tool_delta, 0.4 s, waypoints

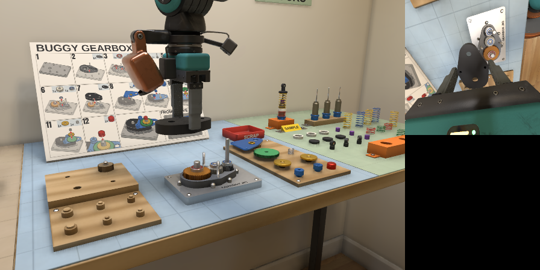R -32 125 589, 0 100 0, 45 0 -89, 69. Camera 1044, 0 26 97, 100 0 0

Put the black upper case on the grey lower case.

R523559502500500498486
